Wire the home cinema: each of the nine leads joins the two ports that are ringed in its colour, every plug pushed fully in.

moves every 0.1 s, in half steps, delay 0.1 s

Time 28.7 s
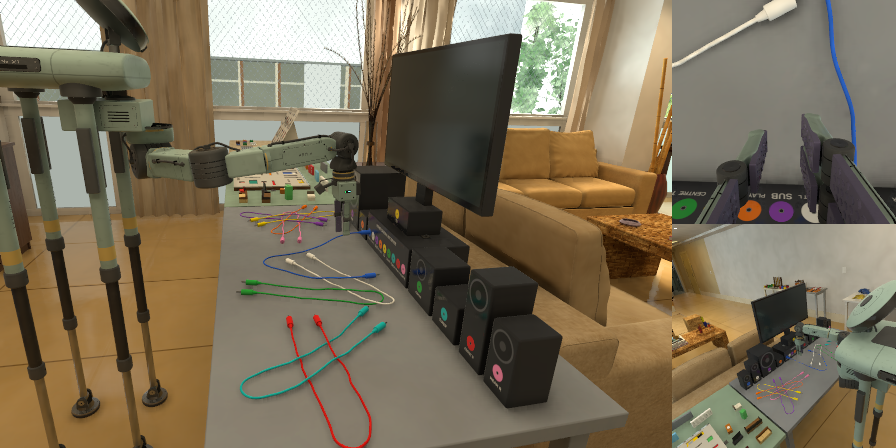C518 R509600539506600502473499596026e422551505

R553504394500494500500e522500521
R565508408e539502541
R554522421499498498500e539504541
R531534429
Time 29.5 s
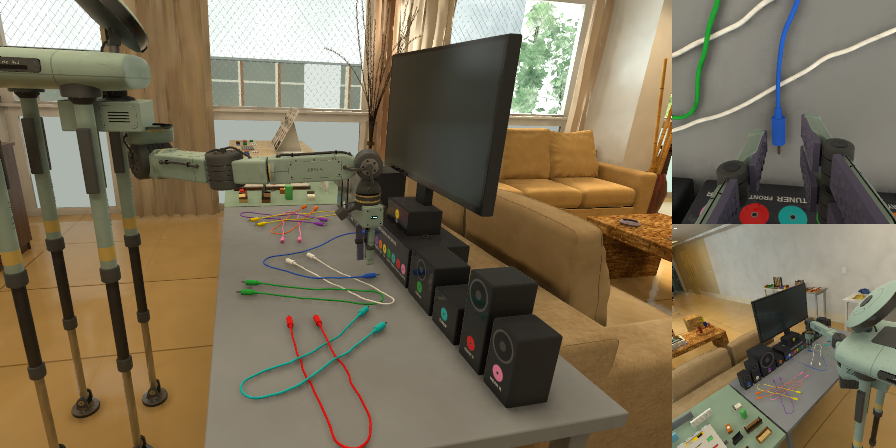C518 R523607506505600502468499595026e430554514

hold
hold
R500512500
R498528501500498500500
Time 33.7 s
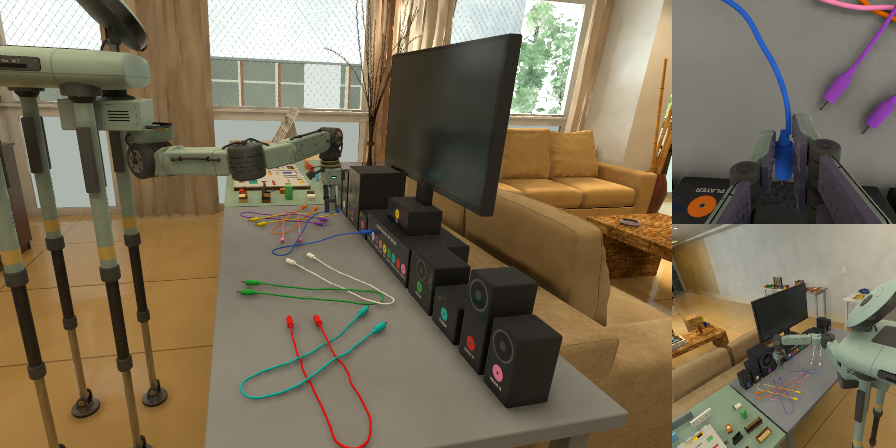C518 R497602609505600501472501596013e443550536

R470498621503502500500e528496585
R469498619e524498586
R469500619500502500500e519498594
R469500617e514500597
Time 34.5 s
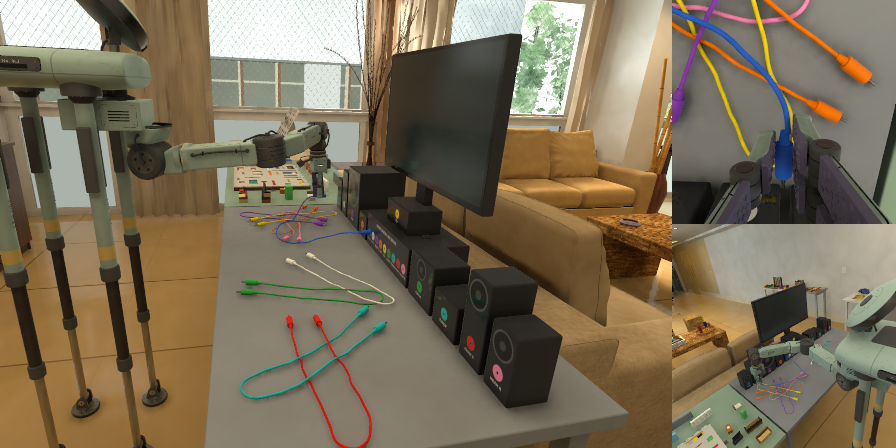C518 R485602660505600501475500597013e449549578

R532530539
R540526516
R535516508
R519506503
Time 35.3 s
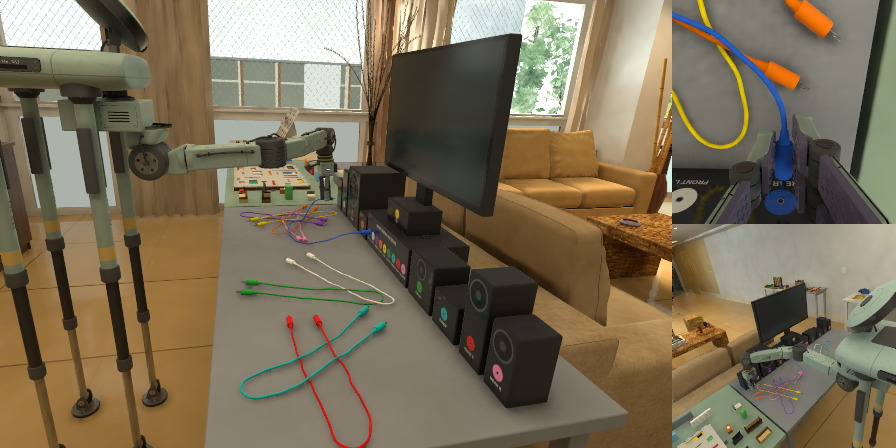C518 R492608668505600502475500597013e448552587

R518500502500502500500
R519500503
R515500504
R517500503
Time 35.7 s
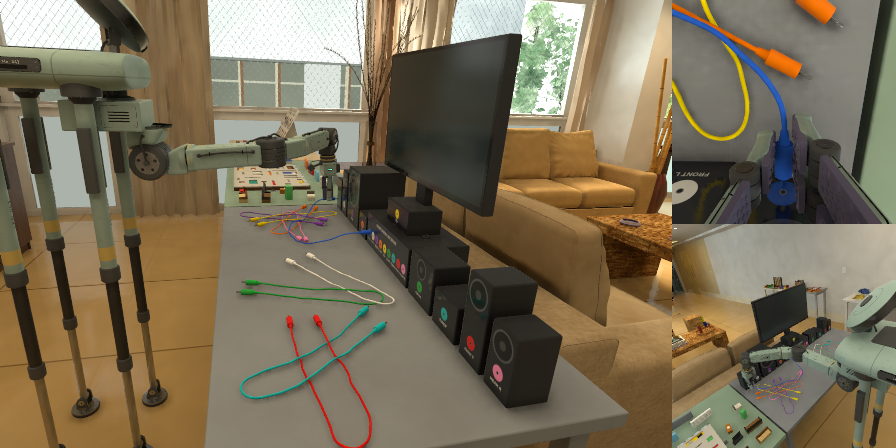C518 R496608669505600501476500597013e448553590

R521500505
R523500506
R526500506
R523500506
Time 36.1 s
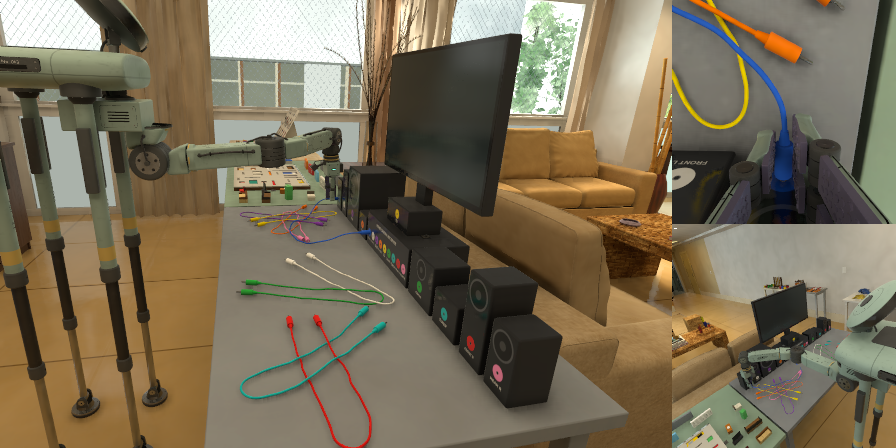C518 R498608670504600501476500597013e446553595

hold
hold
hold
hold
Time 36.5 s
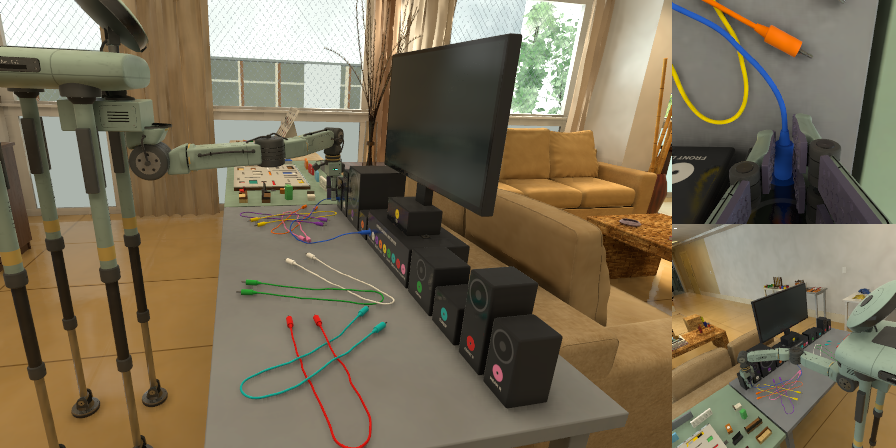C518 R499608670503600501476500597013e446553595

R507500500
R502500499502500496514
R499500498
hold
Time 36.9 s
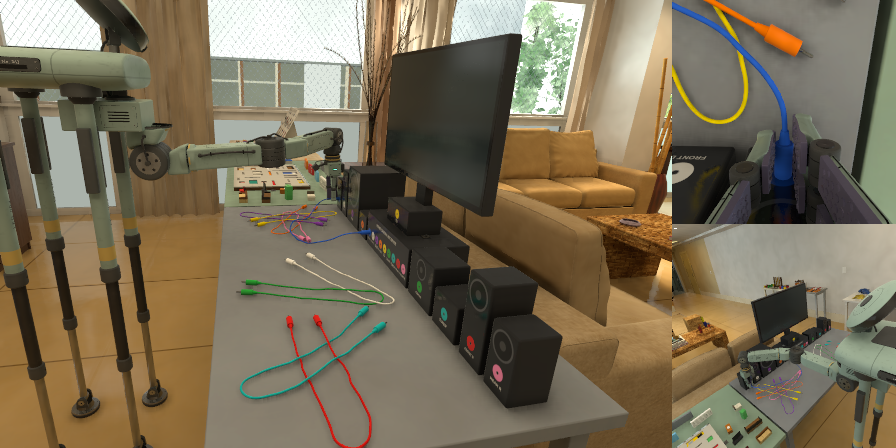C518 R499608670504600501476500597016e447553593

hold
R500496500
R496482498e500484493
R486466490
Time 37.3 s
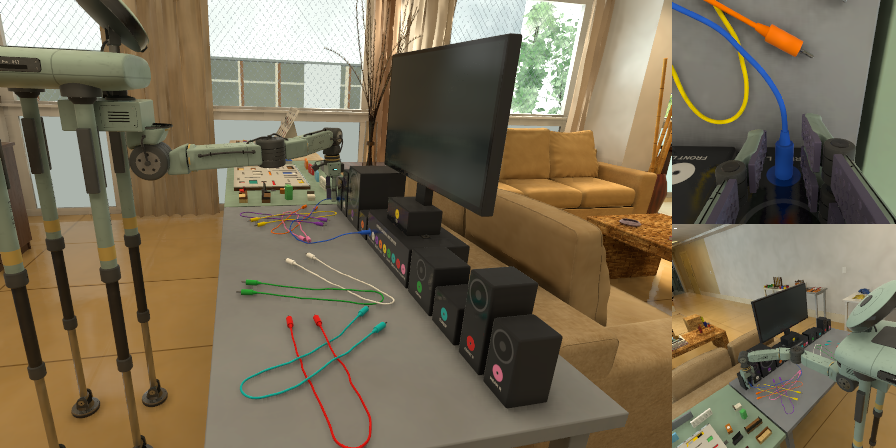C518 R499608670505600501476500597027e447553593

R466460465500498500500
R448466436500494500500
R444482410500490500500e512486377
R449494389500486500500e504492366
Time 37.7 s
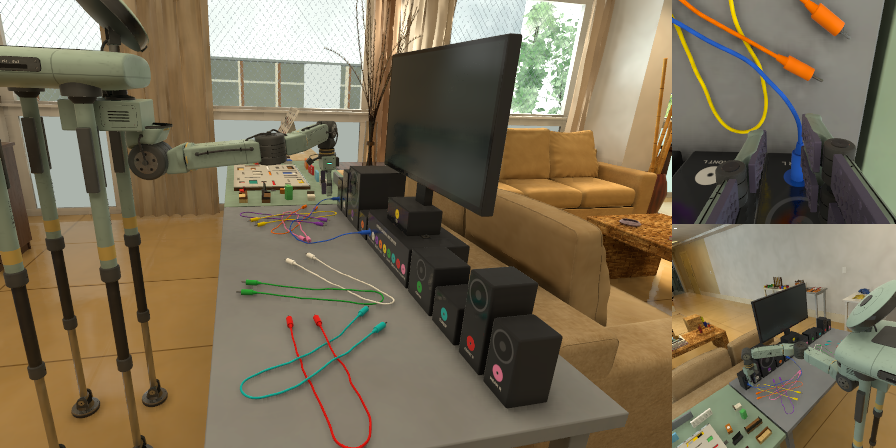C518 R491600660506600502473500596027e449548574

R470500374500482503500e494504365
R494502370500478503500e486506378
R513504369500474503500e478504388
R520502369498474501500
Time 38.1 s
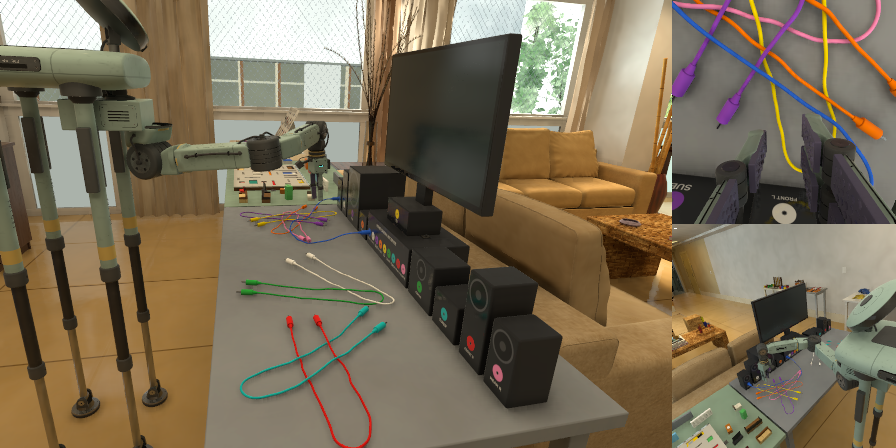C518 R486600633506600503459500591027e446549546

R523502369498474501500
R523502369498474501500e462512407
R524502371498474501500e458504415
R524502374498474501500e456504423
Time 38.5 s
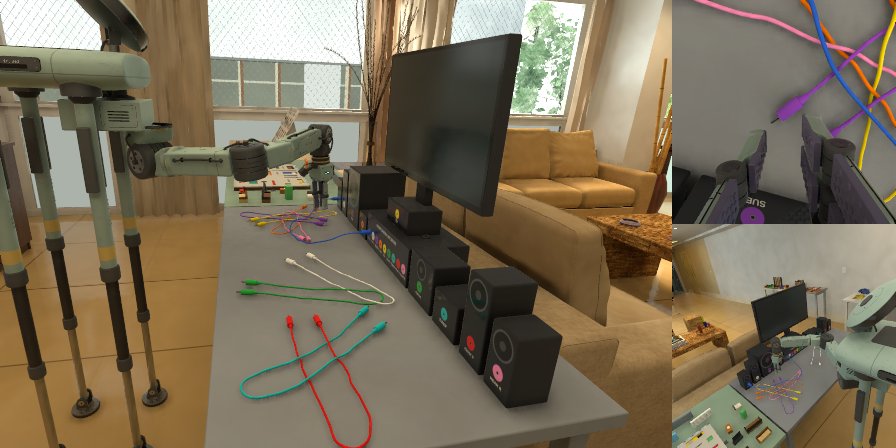C518 R491600605505600504442500582027e438551525

R520502376498476501500e456508431
R517502381498480501500e456510438
R509502391500484500500e455506443
R506502403500486500500e460502453
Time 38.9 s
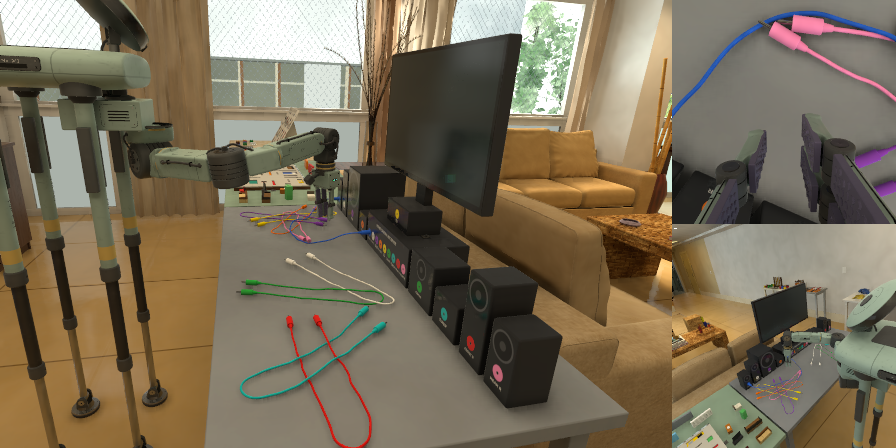C518 R495601579504600505429500571027e428553511

R503500427498490501500
R500500451497494500500
R500500476
hold
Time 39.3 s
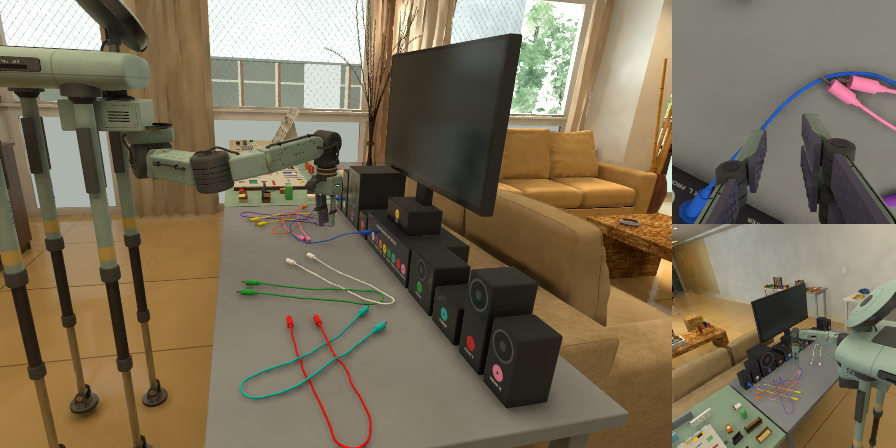C518 R495601565504600505425500566027e423553506

R500500500500500500500
hold
hold
B500498500
B500495500
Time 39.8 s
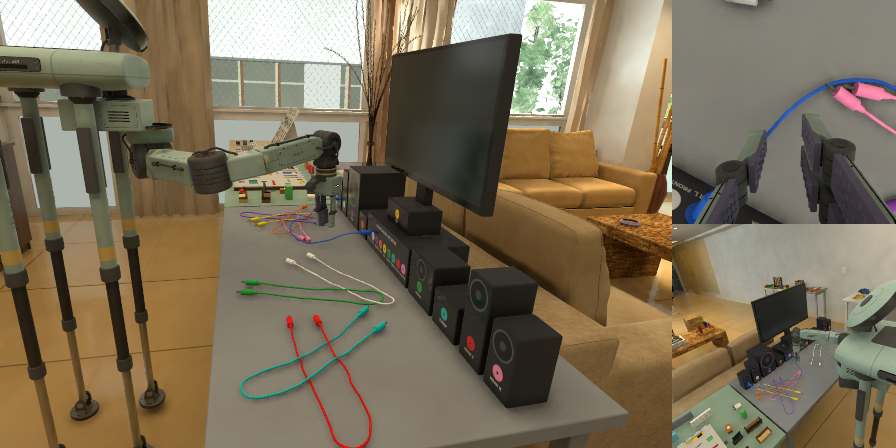C518 R495601564504600505425500566027e423553505

B500491500
B500488500
B500485500
B500482500
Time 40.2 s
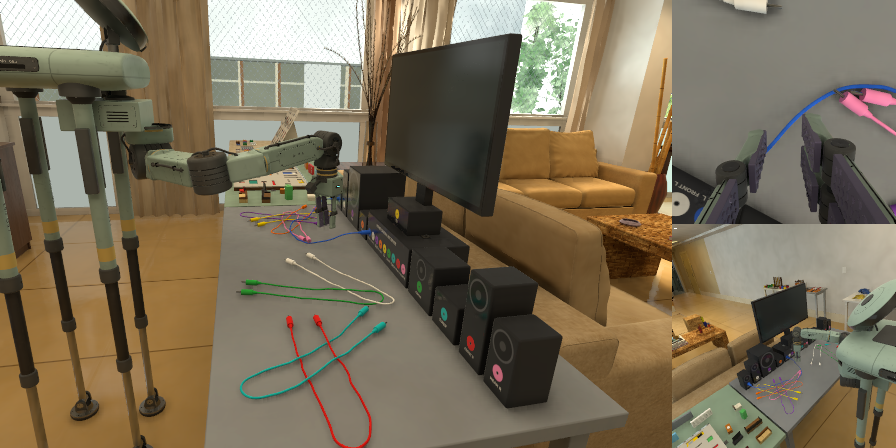C518 R496601561504600505425500566027e423553502

B500478500
B500475500
B500472500
B500469500
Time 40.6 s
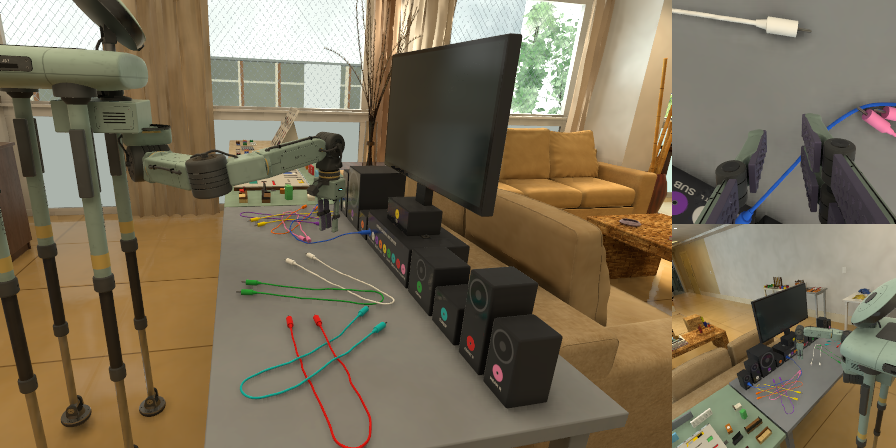C518 R498601552504600505425500566027e426553493

B500467500
B500465500
B500463501
B500461501
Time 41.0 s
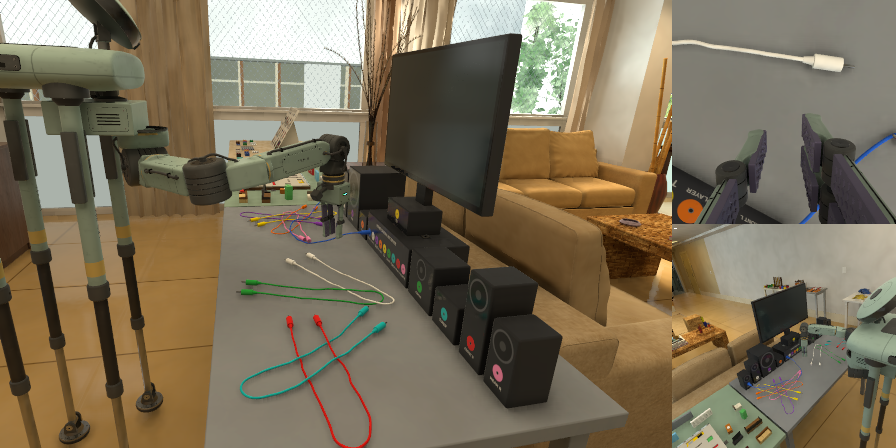C518 R501601538504600505425500566027e429553479

B500459500
B500458500
B500458500
B500456500
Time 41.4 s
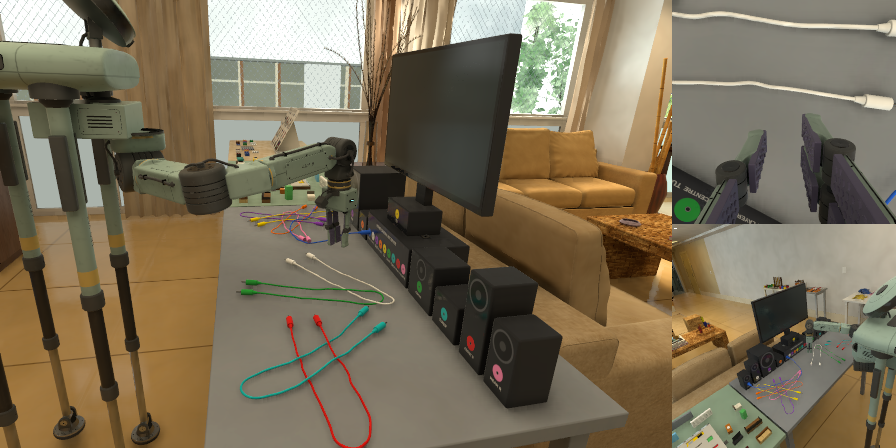C518 R506601519504600505425500566027e434553458

B500454500
B500454500
B500455500
B500456501
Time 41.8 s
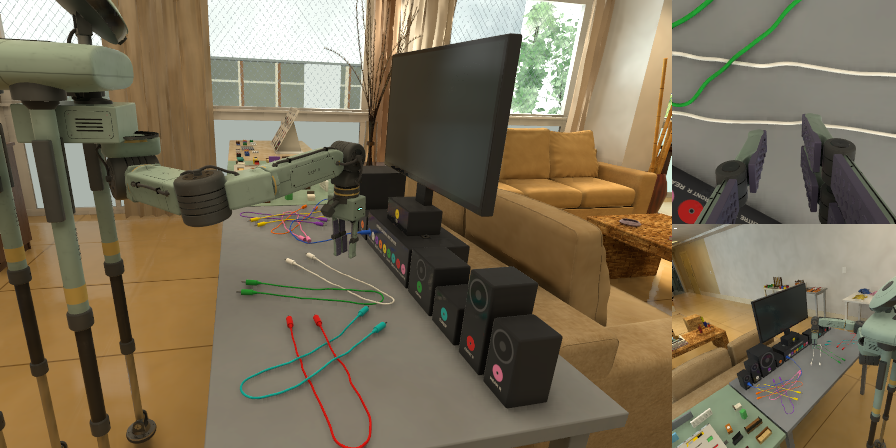C518 R510601500504600505425500566027e438553439

B500457501
B500456500
B500458500
B500459500
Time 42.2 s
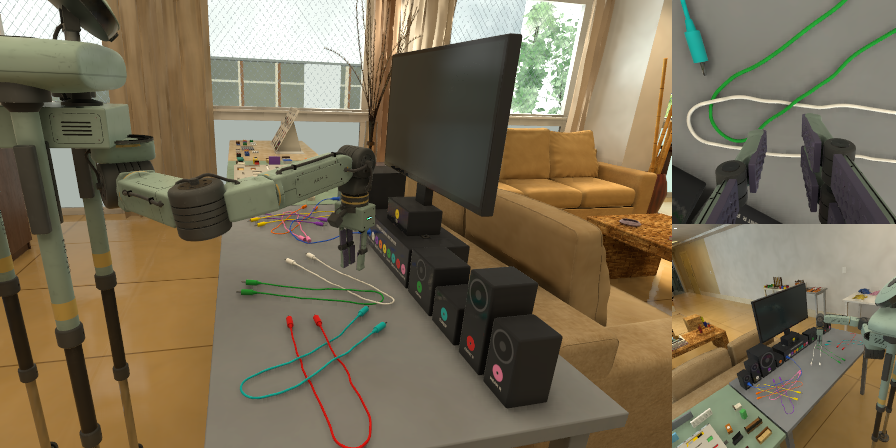C518 R514601482504600505425500566027e443553421

B500460500
B500462500
B500465500
B500467500
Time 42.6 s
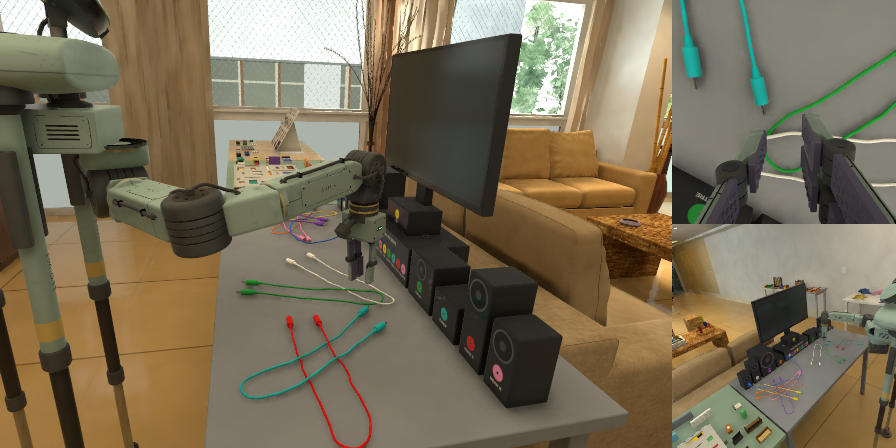C518 R518601467504600505425500566027e446553408

B500470500
B500472500
B500474500
B500478500
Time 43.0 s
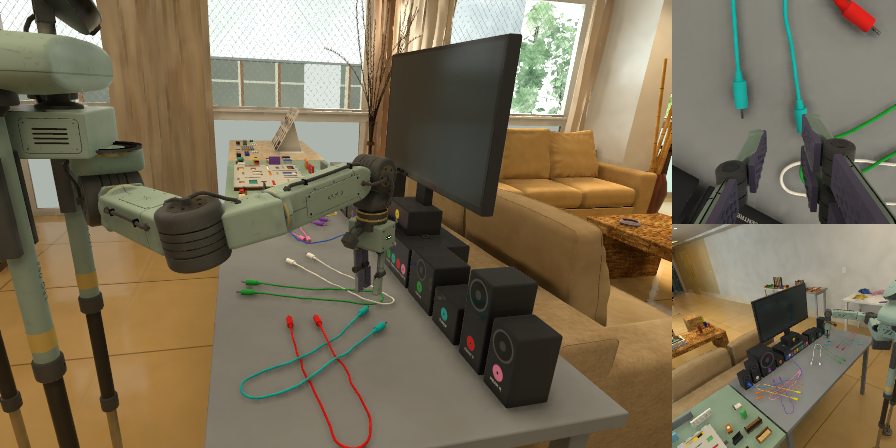C518 R521601452504600505425500566027e449553392

B500481501
B500484501
B500488500
B500491499
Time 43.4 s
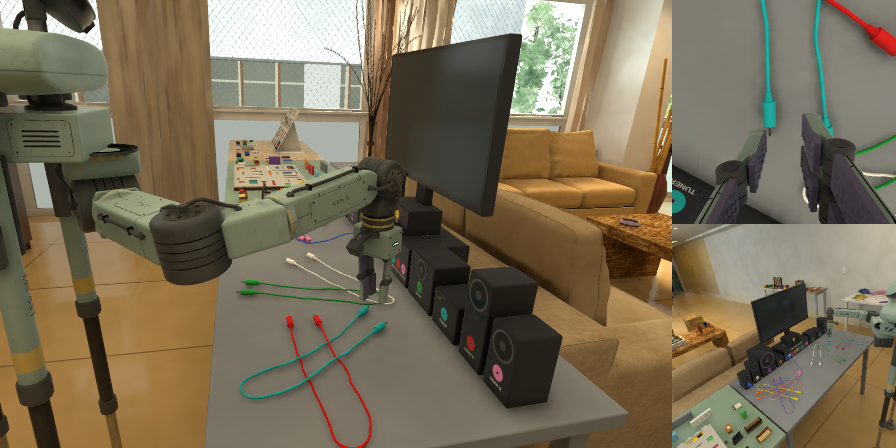C518 R523601445504600505424500565027e451553385

B500494500
hold
hold
hold
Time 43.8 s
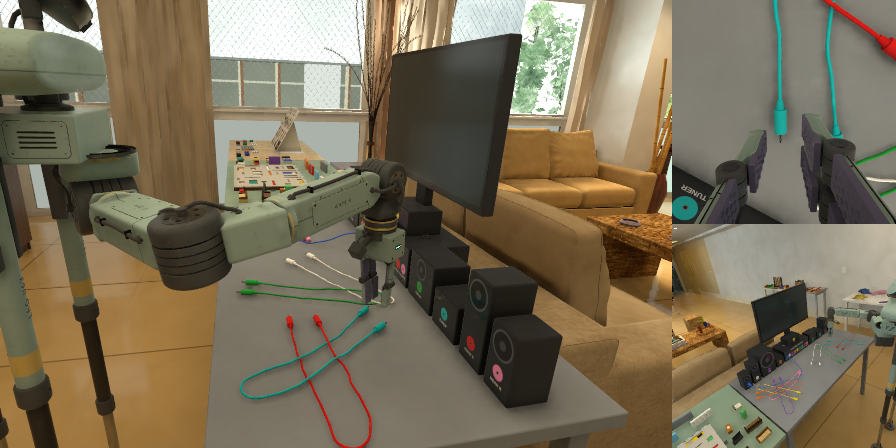C518 R523601443504600505424500566027e451553384

R500514497
R502528496500498500500
R501544494
R501552494500496500500
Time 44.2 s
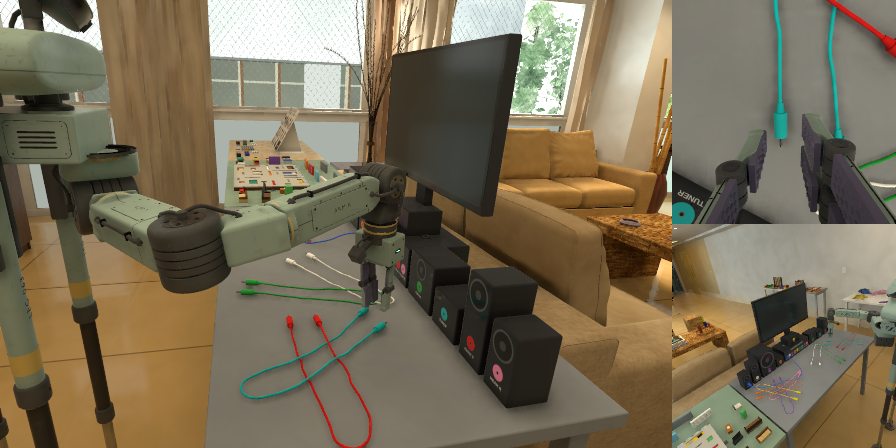C518 R524604443504600505424500565027e451555384

R500554497
R500548500e500520500
R500534500e500510500
R499522498
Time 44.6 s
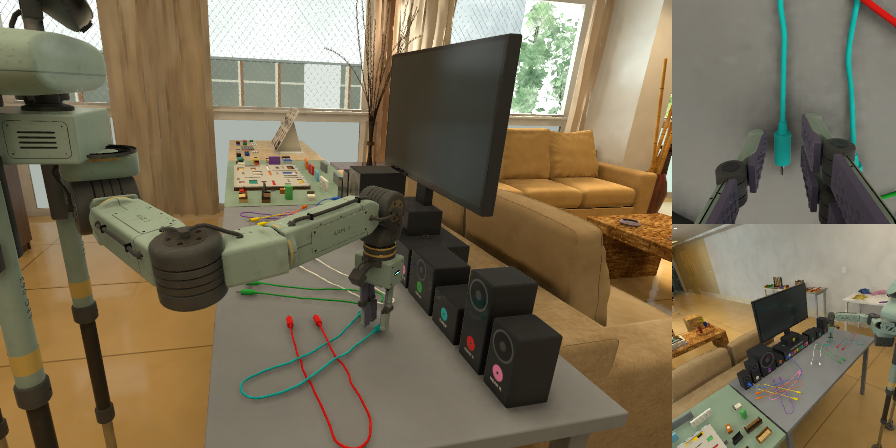C518 R524616442504600505423500564027e451561383

R500512500
hold
R500504500500500500474
hold
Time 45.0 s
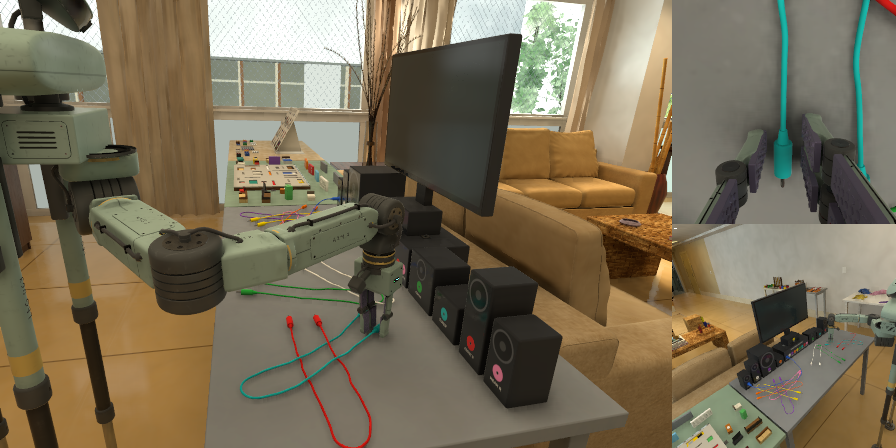C518 R524618442504600505423500564027e450562383

hold
hold
hold
hold
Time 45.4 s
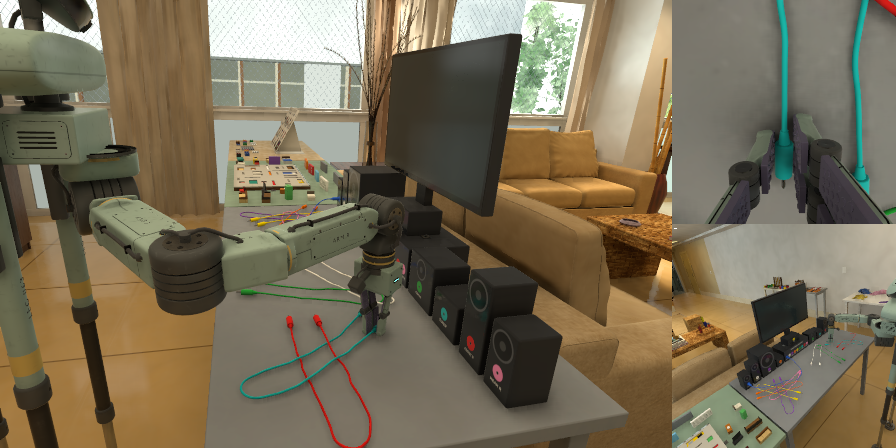C518 R523618442504600505423500564013e450562383

hold
hold
R502484499
R504462499500502500500
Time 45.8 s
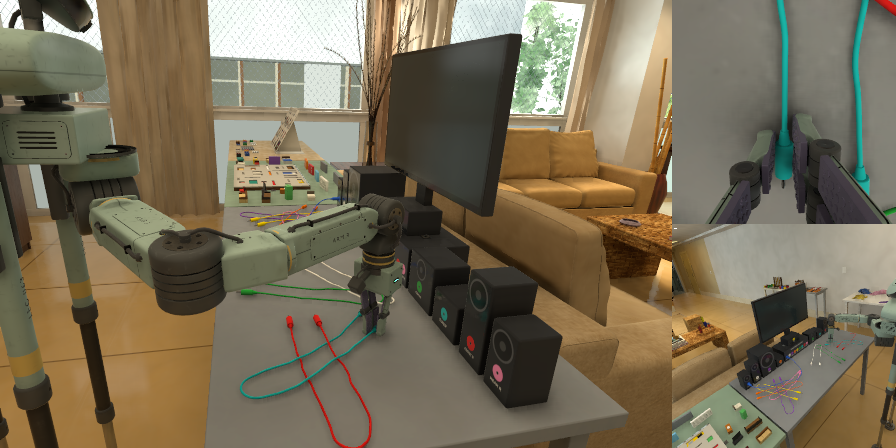C518 R524618442504600505423500564013e450562383

R509436499500514500500
R517426496500530500500e510454510
R529442492500546500500
R538470488500558500500
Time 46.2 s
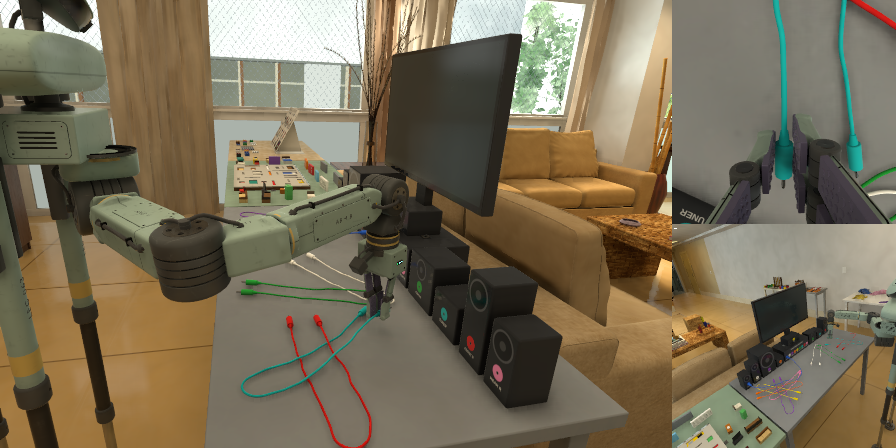C518 R526606441504600504431500572013e452556384

R546494490500562500500
R549508493500556500500
R550522499499540498500e531502534
R552530505499520498500e526504533
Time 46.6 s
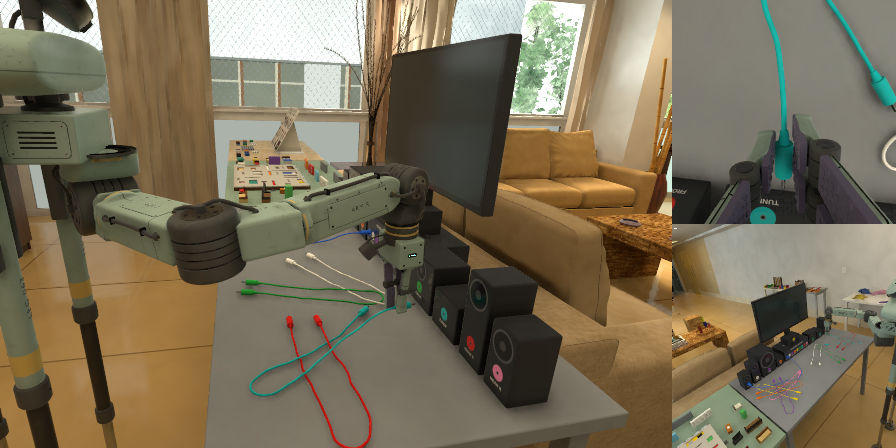C518 R536604439505600502471499596013e458554391

R547526508499508498500
R535516508
R518506505
R507502503
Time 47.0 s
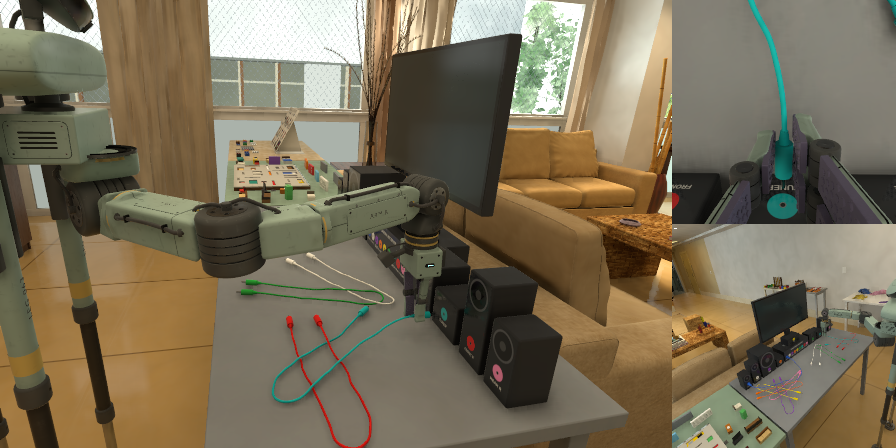C518 R545608440505600501477500597013e463555397

hold
hold
R508500501
R517500503
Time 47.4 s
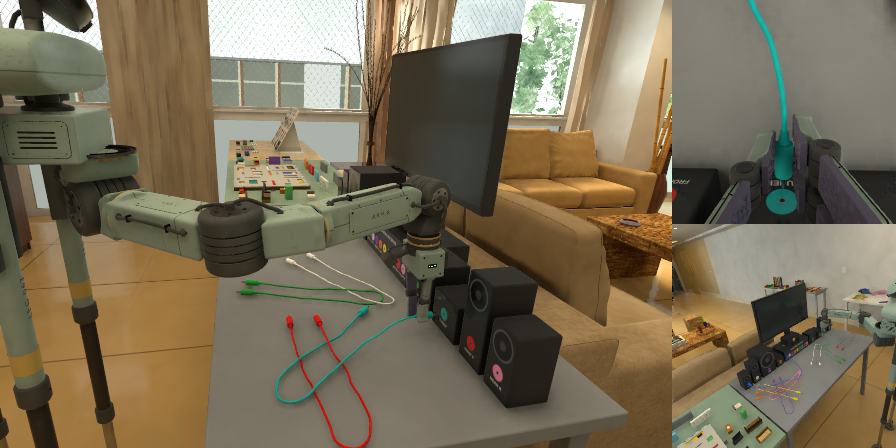C518 R546608441506600501476500597013e463555398

R519500503
R518500505
R518500505
R519500506
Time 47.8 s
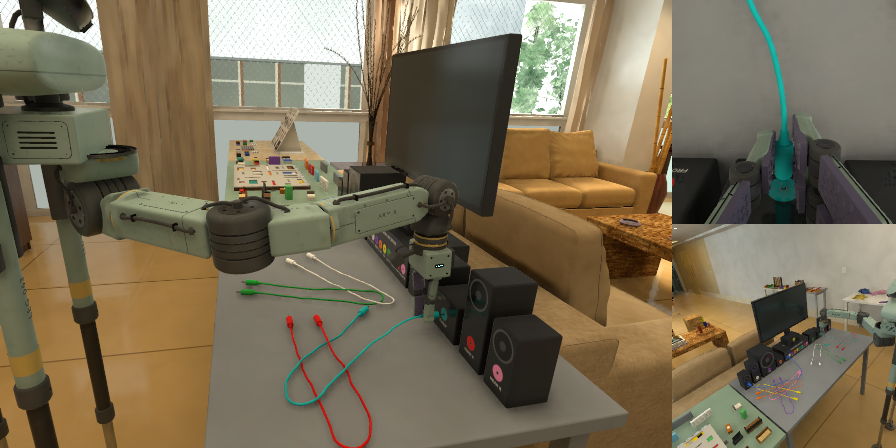C518 R550608441505600501476500597013e466555402

R523500506
R525500507
R521500505
hold
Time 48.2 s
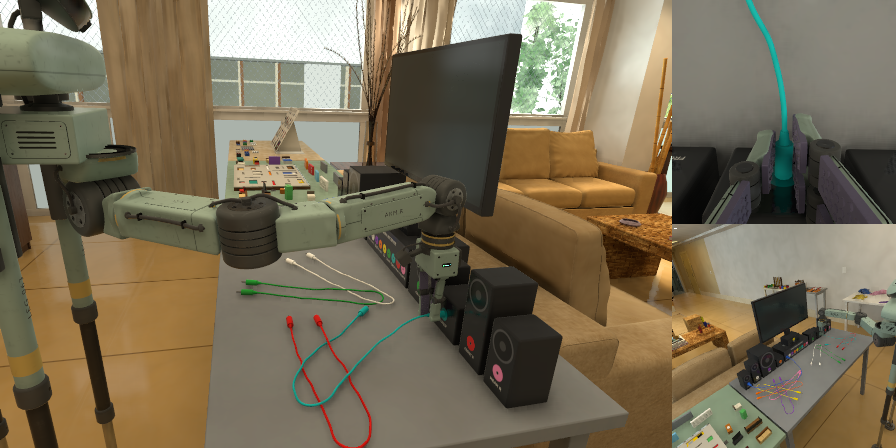C518 R552608442504600501476500597013e468555406

R514500502
hold
R512500504
R507500503
R501500502502502496513
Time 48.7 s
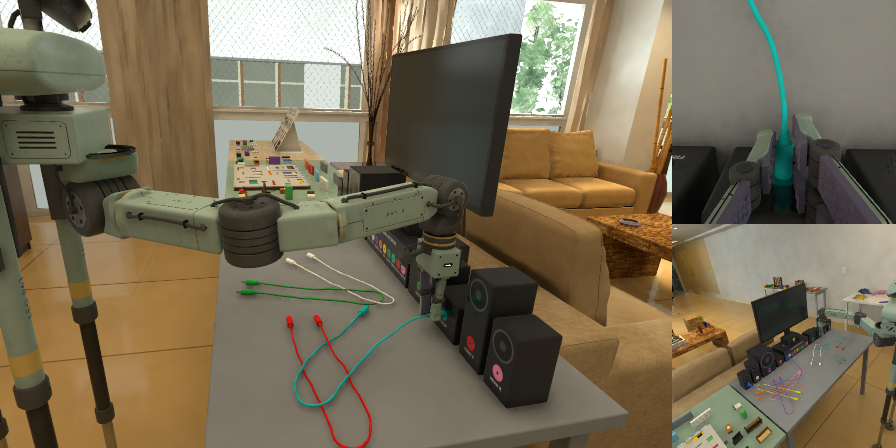C518 R552608442504600501476500597013e468555405

R500500500
R500500500500500497500
hold
hold
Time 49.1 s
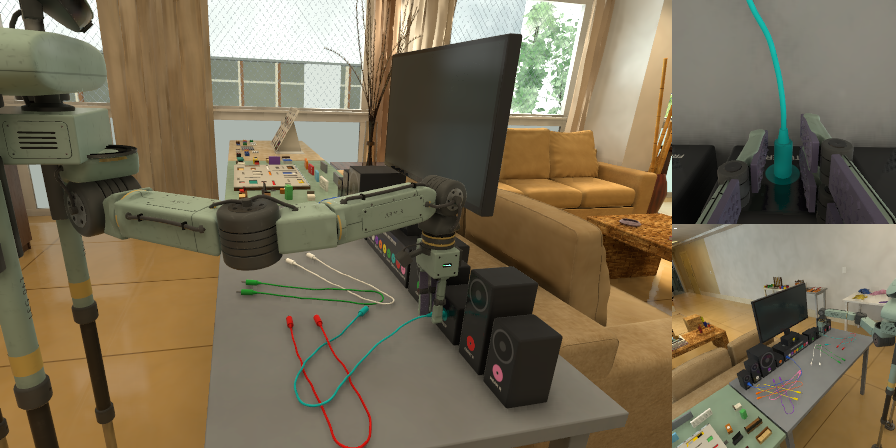C518 R553608442505600501476500597026e467555405

hold
R500498500
R494484499
R486468500500496500500e492478489
R467460509500480500500
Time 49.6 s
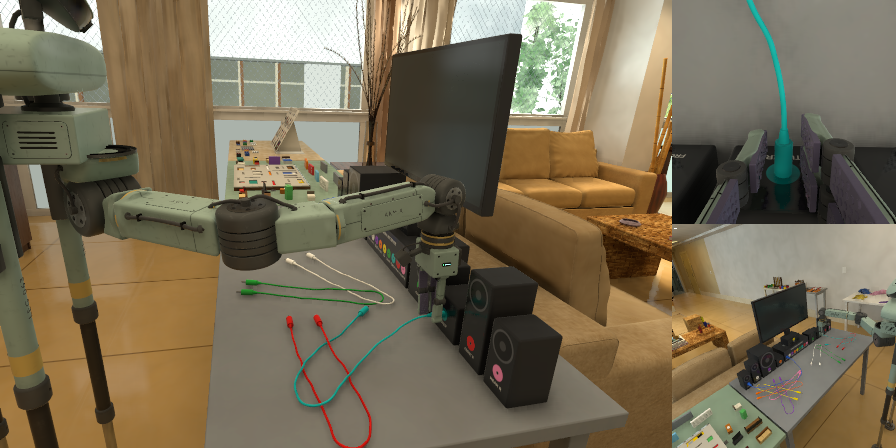C518 R552606442505600501476500597026e466553403

R449462518500462500500
R438478526500450500500
R433494533500442500500e475498464
R424506538501436502500
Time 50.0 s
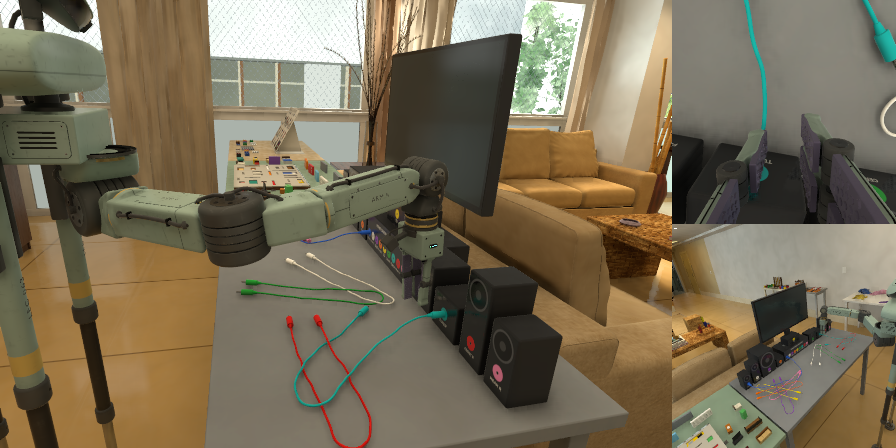C518 R540600446506600503449501586026e461551395

R420512539501438502500
R422522535501450502500
R425530533500460503500
R445528526500476503500e486512483
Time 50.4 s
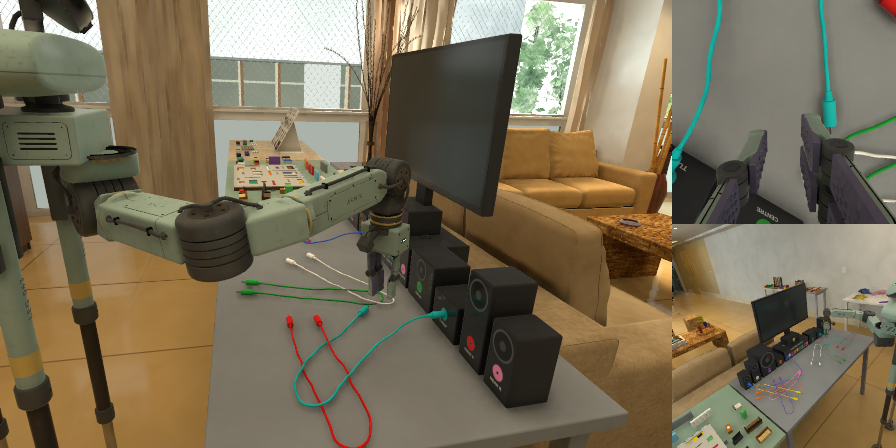C518 R526602454504600505421501561026e457554390

R464524518501488502500
R483512507
R494504502501498502500
hold
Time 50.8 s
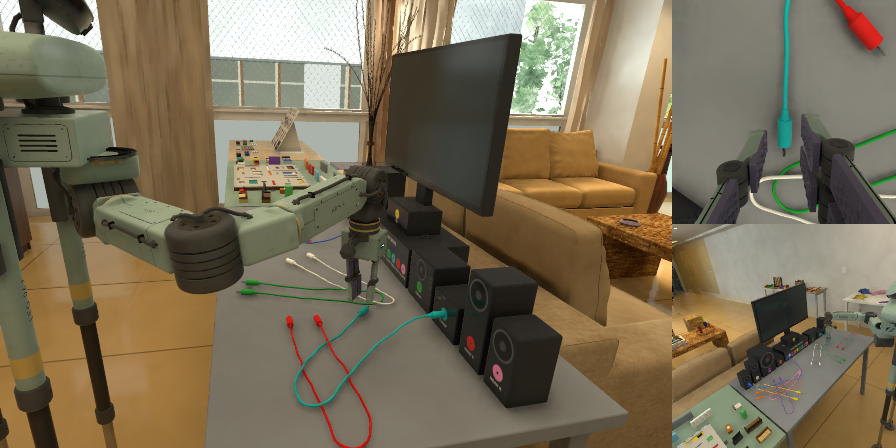C518 R517607458503600505414500551026e455557387

hold
R500514500500502500500
R500528500
R500540500500502500500
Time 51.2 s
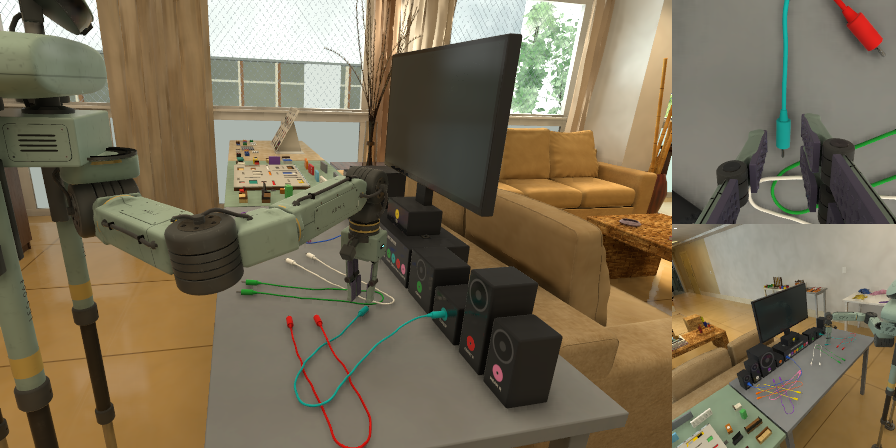C518 R517608458503600506414500551026e455557387

R500544500500502500500
R500536500
R500522500
R500510500
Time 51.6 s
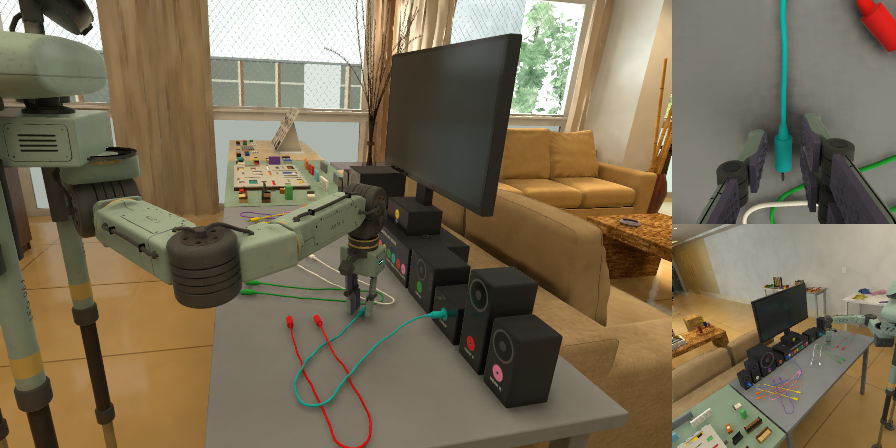C518 R517617458503600505414500552026e455562387

hold
R500504500500500500474
hold
hold
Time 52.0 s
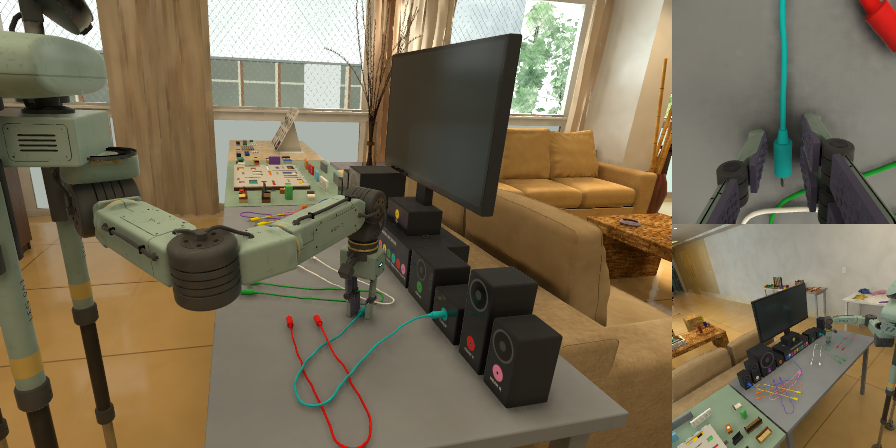C518 R516618458503600505414500552024e455563387

hold
hold
hold
hold
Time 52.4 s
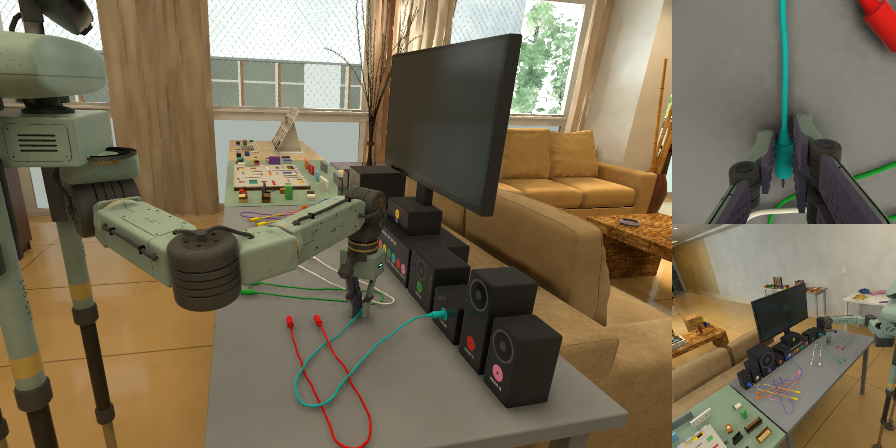C518 R516618458503600505414499552013e455563387

hold
R502486499
R503464500e504474502
R501438512500506500500
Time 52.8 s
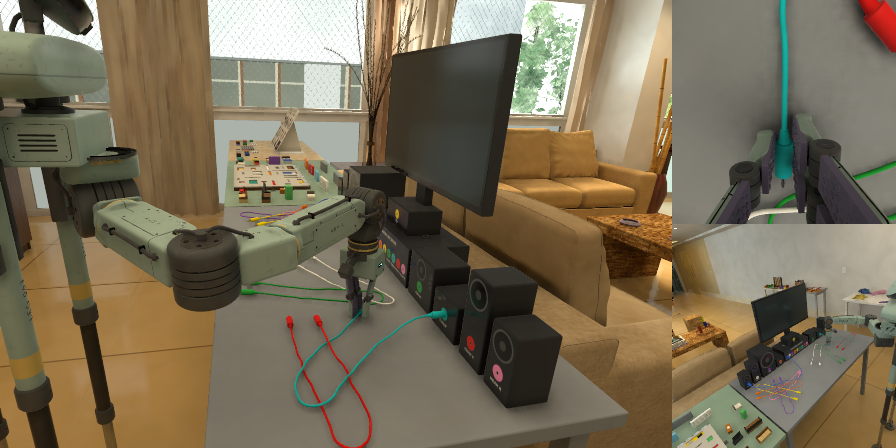C518 R517617458503600505414500552013e455563387

R500426532500514500500
R501444568500528500500e533462543
R503470603498542501500e550472568
R504488621500550500500e556482583
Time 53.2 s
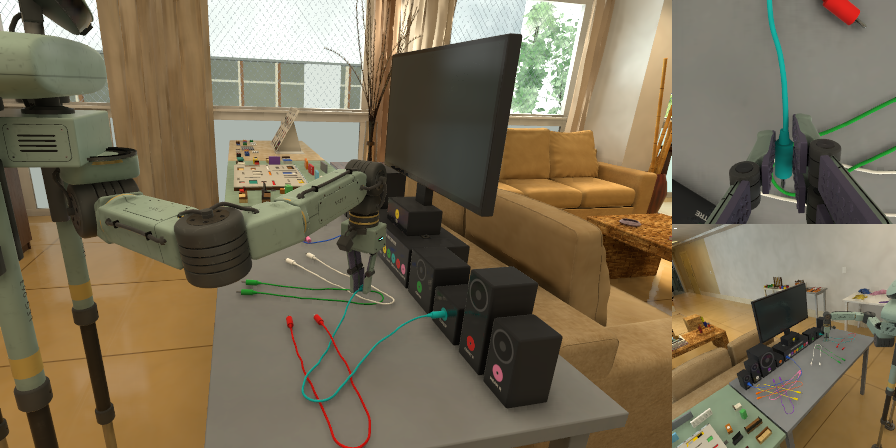C518 R517604465504600505421500561013e459555392

R503496620500552500500e549482588
R503500620502552499500e545488593
R505500619502550499500e542492598
R511504610502546499500e536494600
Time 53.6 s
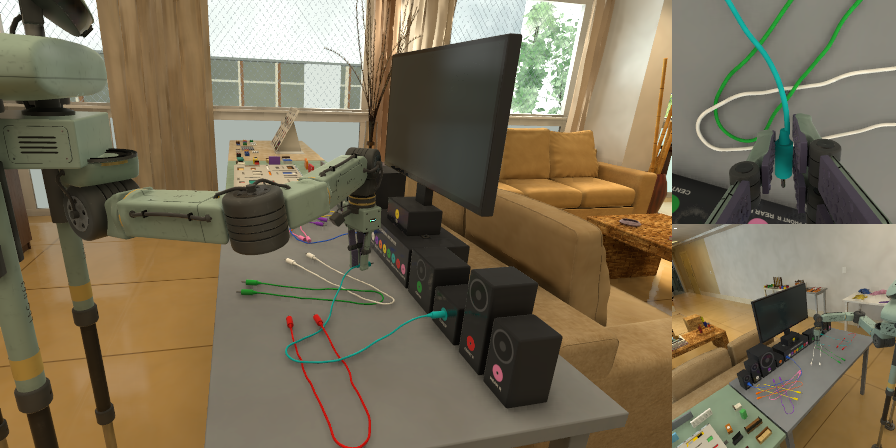C518 R518602491505600503449500586013e470551412

R518514592502540499500
R531524561502524499500
R540530533500510500500
R539524514
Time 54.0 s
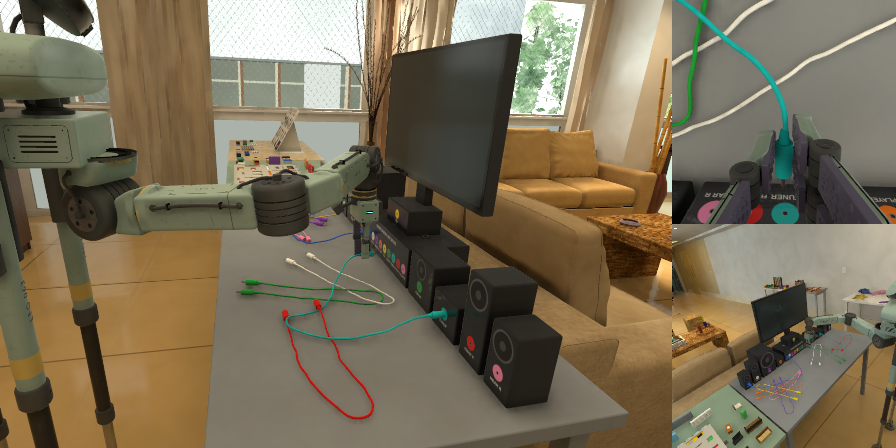C518 R522605511505600501475500597013e476551431

R532516507500500497500
R518506502500500497500
R507502500
hold
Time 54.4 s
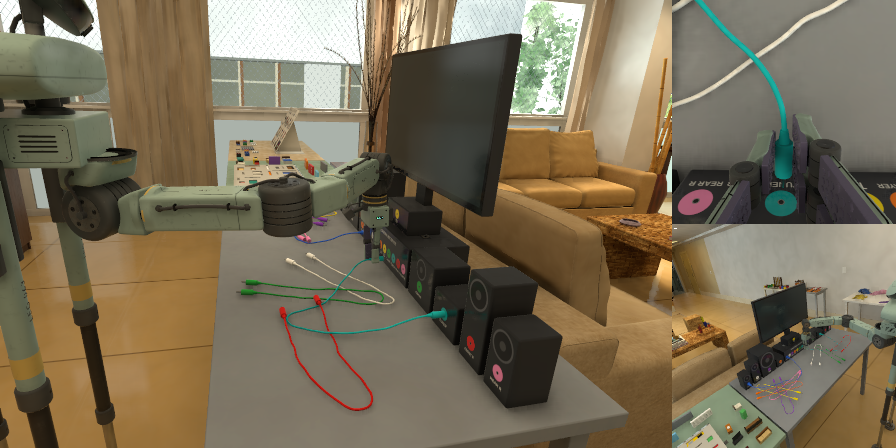C518 R528608513505600501476500597013e477554436

hold
hold
hold
R510500500
R518500502
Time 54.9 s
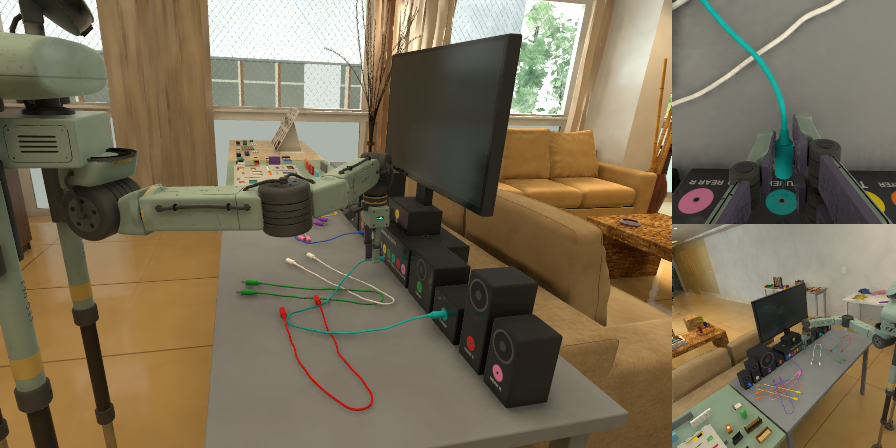C518 R529608513506600501476500597013e477554436

R518500505
R516500506
R519500506e500494514
R521500505
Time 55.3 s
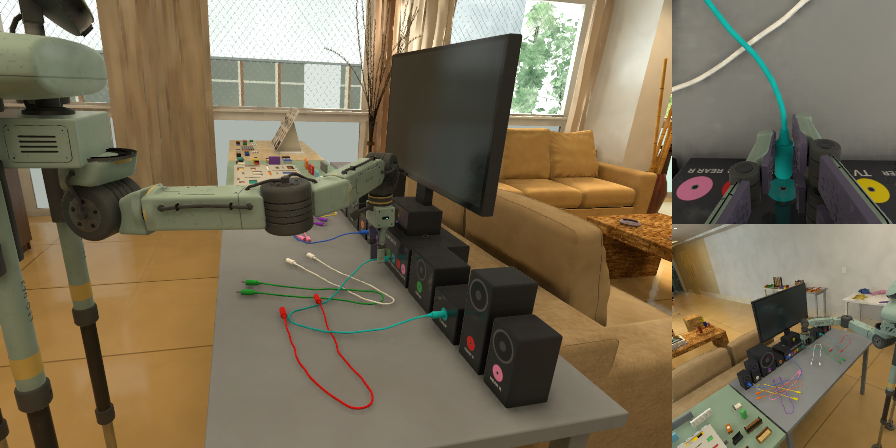C518 R532608514505600501476500597013e478554439

R523500506
R525500507
R523500506
hold
